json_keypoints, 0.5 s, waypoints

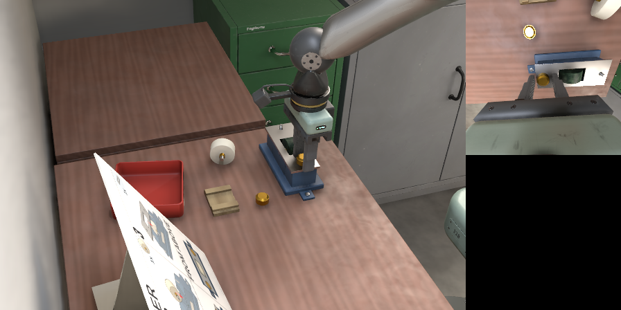R 431 -145 70, 0 0 -100, 3 -100 0, 35. Camera 807 679 774, -22 -76 -61, -96 28 0
{"arm": {"points": [430.7, -145.5, 190.0, 429.8, -117.5, 70.1, 431.3, -172.7, 69.9]}}

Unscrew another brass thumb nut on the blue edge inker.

{"arm": {"points": [430.7, -145.4, 189.9, 430.2, -134.8, 69.9, 430.7, -155.0, 69.8]}}
